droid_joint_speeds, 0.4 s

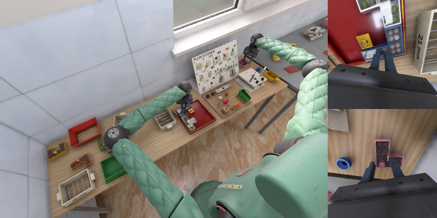R joints 106 72 -120 57 -77 79 -124, 732 -937 43, 0 0 -100, 96 27 0, 42. L joints 91 14 -96 99 -90 84 -129, 690 -162 52, 0 0 -100, 57 82 0, 15. Torso joints 539. Base. Camera 216 272 958, 50 -28 -82, -58 -81 -8

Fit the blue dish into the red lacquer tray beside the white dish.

[0.00, 0.00, 0.00, 0.00, 0.00, 0.00, 0.00, 0.98, 0.00, 0.00, 0.00, 0.00, 0.00, 0.00, 0.00, 0.72, 0.000, 0.000, 0.000, 0.000]
